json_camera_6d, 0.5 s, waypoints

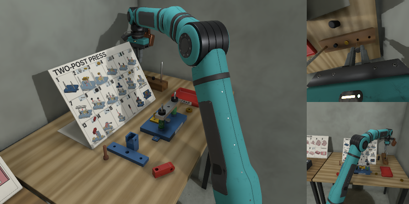R -82 -229 1168, -1 86 51, -83 -29 48, 16. Camera 530, 1 -86 -51
{"arm": {"position": [-0.082, -0.229, 1.168], "rotation": [-0.559, 0.415, -0.718, -0.829, -0.292, 0.477], "gripper": 0.016}}

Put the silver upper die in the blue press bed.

{"arm": {"position": [-0.029, -0.228, 1.052], "rotation": [-0.559, 0.416, -0.717, -0.829, -0.294, 0.476], "gripper": 0.000}}
